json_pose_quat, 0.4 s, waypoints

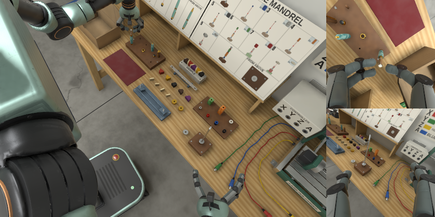R 409 -351 194, 75 55 -36, 66 -65 39, 126, tips 0 -75 146, 12 74 147, -12 74 147. L 512 430 113, -1 4 -100, -86 51 2, 18, tips 0 18 130, 12 -17 131, -12 -16 131. Base. Camera 170 -336 927, 27 35 -90, 84 -54 4
{"right": {"position": [0.409, -0.351, 0.194], "rotation": [0.057, -0.713, -0.416, -0.561], "gripper": 0.126, "thumb": [0.000, -0.075, 0.146], "index": [0.012, 0.074, 0.147], "middle": [-0.012, 0.074, 0.147]}, "left": {"position": [0.512, 0.430, 0.113], "rotation": [0.006, -0.497, 0.868, 0.018], "gripper": 0.018, "thumb": [0.000, 0.018, 0.130], "index": [0.012, -0.017, 0.131], "middle": [-0.012, -0.016, 0.131]}, "base": [0.000, 0.000, 0.000]}

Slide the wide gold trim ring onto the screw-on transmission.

{"right": {"rotation": [0.057, -0.713, -0.416, -0.562]}, "left": {"position": [0.516, 0.415, 0.130], "rotation": [0.007, -0.580, 0.815, 0.015], "gripper": 0.024, "thumb": [0.000, 0.021, 0.130], "index": [0.012, -0.021, 0.131], "middle": [-0.012, -0.020, 0.131]}}
